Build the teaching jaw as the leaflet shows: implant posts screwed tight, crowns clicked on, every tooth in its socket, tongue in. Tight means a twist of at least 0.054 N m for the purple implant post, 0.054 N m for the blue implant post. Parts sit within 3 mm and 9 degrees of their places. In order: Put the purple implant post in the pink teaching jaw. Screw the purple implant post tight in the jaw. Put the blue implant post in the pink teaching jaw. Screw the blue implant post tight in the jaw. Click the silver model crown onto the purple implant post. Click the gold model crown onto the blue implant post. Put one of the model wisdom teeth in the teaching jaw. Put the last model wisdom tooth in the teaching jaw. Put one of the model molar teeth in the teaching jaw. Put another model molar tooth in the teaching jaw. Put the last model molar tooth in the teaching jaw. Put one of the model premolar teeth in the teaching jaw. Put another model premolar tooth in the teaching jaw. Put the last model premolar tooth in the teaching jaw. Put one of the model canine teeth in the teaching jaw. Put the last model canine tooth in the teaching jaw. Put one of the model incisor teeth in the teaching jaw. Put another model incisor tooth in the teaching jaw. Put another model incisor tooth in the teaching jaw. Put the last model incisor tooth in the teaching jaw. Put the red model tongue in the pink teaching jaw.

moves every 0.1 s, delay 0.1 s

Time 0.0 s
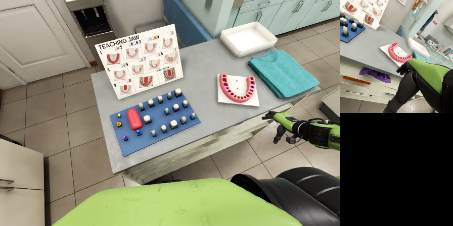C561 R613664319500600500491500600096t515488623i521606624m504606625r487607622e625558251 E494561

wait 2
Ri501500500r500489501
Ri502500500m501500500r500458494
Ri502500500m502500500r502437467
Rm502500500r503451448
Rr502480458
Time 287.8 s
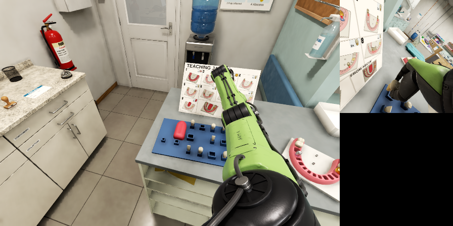C542 R582633402499599490599500483014t515527624i515569625m507544569r490541561e550586338 E458542

B501501430
B501501435
R499500500 B501501441
B501501448
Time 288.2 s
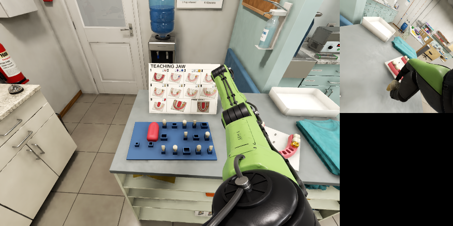C542 R582633402499599490599500483014t515527624i515569625m507544569r490541561e551586338 E458542

B501501456
B501501464
R498499499 B501501472
B500501480
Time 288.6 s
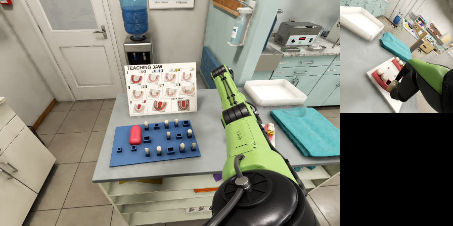C542 R581633402498599490599500483014t515527624i515569625m507544569r490541561e552586337 E458542

B500501489
R499500500
hold
hold
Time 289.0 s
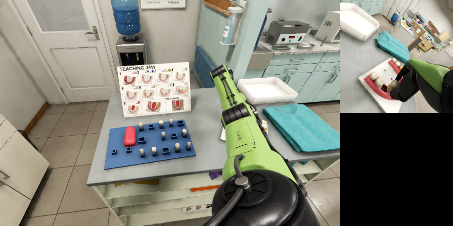C542 R581633402498599490599500484014t515527624i515569625m507544569r490541561e553586337 E458542

hold
hold
R507508497501501497500 B500500500
R513518496502502494500
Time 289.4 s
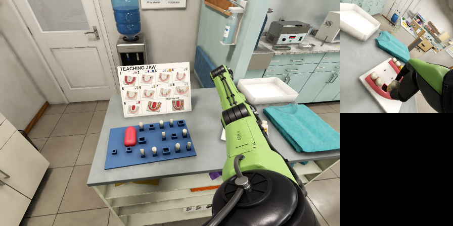C542 R582635402500600490599498483014t515527624i515569625m507544569r490541561e554587336 E458542

R510523496503502496500
R505522498502501498500
R501513499
hold
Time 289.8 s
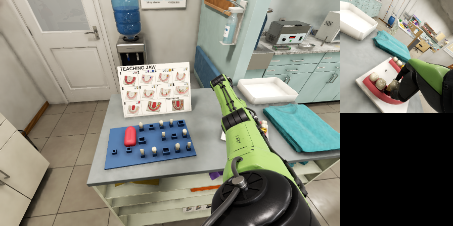C542 R585643401504600493598494481014t515527624i515569625m507544569r490541561e554590335 E458542

R499500500
hold
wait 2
R500502499501501499500
R500505499502502499500
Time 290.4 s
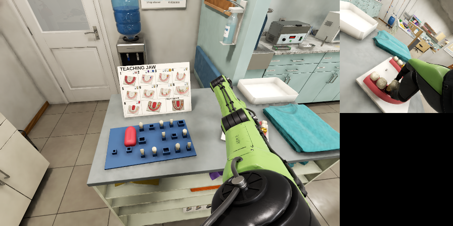C542 R585644401504600493598494481014t515527624i515569625m507544569r490541561e554590334 E458542

R500509499
R500511499501500500500
R500513500
R500512500501500500500
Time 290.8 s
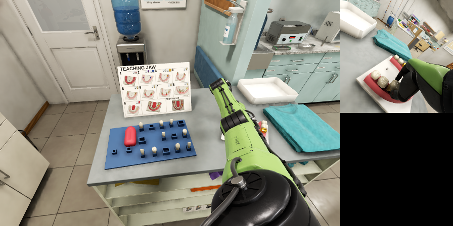C542 R585648401505600495598494480014t515527624i515569625m507544569r490541561e553592334 E458542

R500510500502500500500
R500508500
R499505500
R499501500
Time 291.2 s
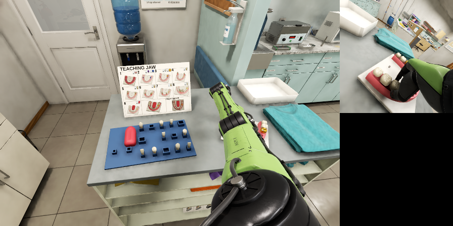C542 R586652401505600497598494480014t515528624i515569625m507544569r490541561e552593334 E458542

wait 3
Rt500501500i500497500
Rt500499500i500499500
Rt500498500i500501500
Rt500497500i500503500
Rt500496500i500504500
Rt500496500i500504500
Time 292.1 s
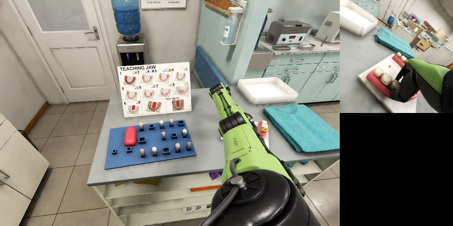C542 R585652401505600497598494480019t515524624i515572626m507544569r490541561e552593334 E458542

Rt500496500i500501500m500500502r500499502
Rt500497500m500500504r500499504
Rt500497500m500500504
Ri500501500m500500503r500500503
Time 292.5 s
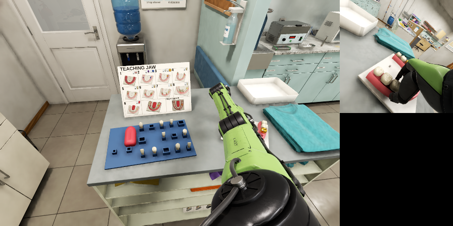C542 R585652401505600497598495480023t514520624i515574625m507544572r490540564e552593334 E458542

hold
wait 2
R500499500
R500495500
R500487500499500500500
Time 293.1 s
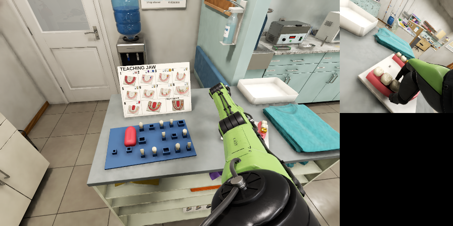C542 R585651401505600497598494480025t514519624i515575626m507544574r490540566e552593334 E458542

R500476500497500500500
R499463500497500500500
R487461500495495500500
R466470499493486501500
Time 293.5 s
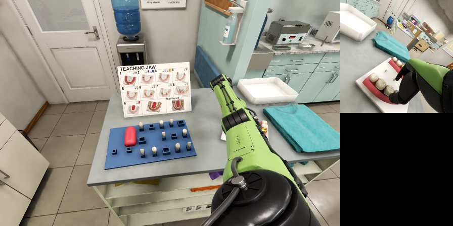C542 R583638401505600492598494483025t514519624i515575626m507544574r490540566e555590334 E458542

R449483497492478501500
R440494495493473501500
R437500494495471501500
R437501494497469503500
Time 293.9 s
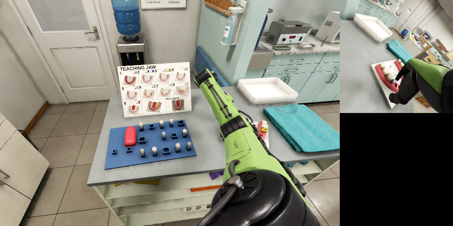C542 R563633400508599485599494515025t514519624i515575626m507544574r490540566e554595332 E458542

R437501493498468503500
R437500489499469504500
R437500484499470504500
R439500479499470504500
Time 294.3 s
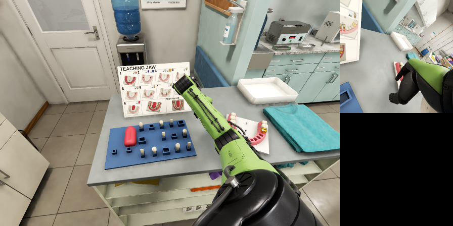C542 R533633394511599488578499562025t514519624i515575626m507544574r490540566e549607325 E458542

R441501475498470504500
R442501470498471504500
R443501469498471505500
R443502469499470505500
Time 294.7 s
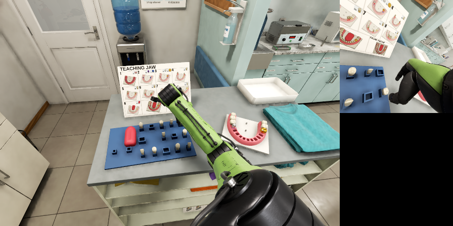C542 R512633384510599490549504587025t514519624i515575626m507544574r490540566e544615320 E458542

R443501469501470506500
R444501469503470507500
R449500472503473506500
R457501475503477505500
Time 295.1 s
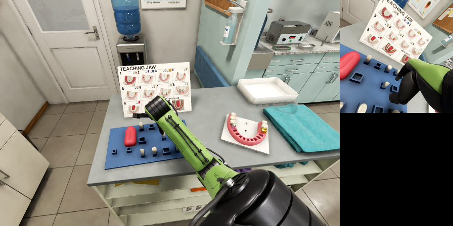C542 R487633370505600497501502600025t514519624i515575626m507544574r490540566e533626309 E458542

R469501482502484504500
R485501491
R496500497500499501500
hold
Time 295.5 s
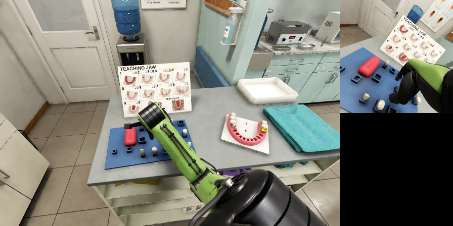C542 R479633365501600500487500599025t514519624i515575626m507544574r490540566e529629305 E458542

hold
hold
R499501500
R499501500
hold
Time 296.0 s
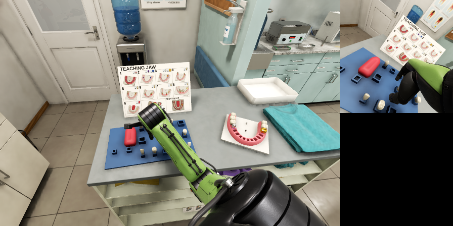C542 R478633365501600500487500599025t514519624i515575626m507544574r490540566e529629305 E458542

hold
B496500502
B486500506
B476500511
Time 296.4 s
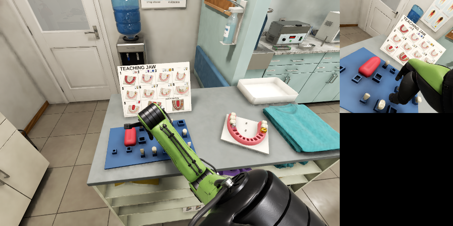C542 R479634365501600500487501599025t514519624i515575626m507544574r490540566e529629305 E458542

B476500513
B486500510
R498501501500500500500
hold
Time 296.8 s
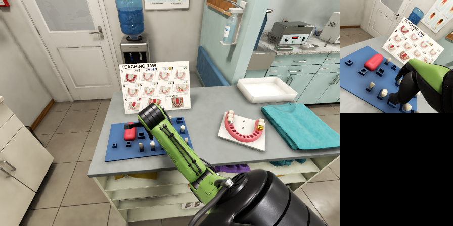C542 R478633365501600500487500599025t514519624i515575626m507544574r490540566e528629306 E458542

hold
hold
hold
hold
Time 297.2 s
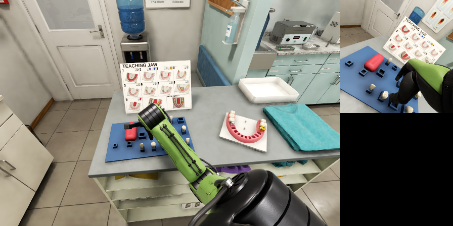C542 R478633365501600500487500599025t514519624i515575626m507544574r490540566e528629305 E458542

hold
hold
hold
R502517499500500501500
